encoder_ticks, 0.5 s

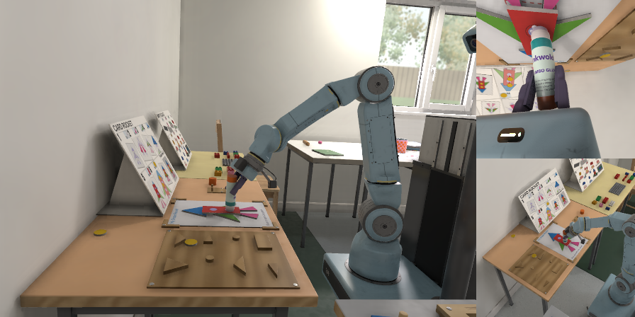R joints 16 6 9 123 30 26 -66, 518 -13 80, 55 17 -82, -36 93 -5, 29. Torso joints 253. Base. Camera 571 870 349, -7 -98 -19, -100 6 6
2232,2115,2154,3449,2384,2342,1298,29,253,0,0,2048

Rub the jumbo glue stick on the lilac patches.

2234,2125,2147,3435,2367,2354,1301,0,253,0,0,2048
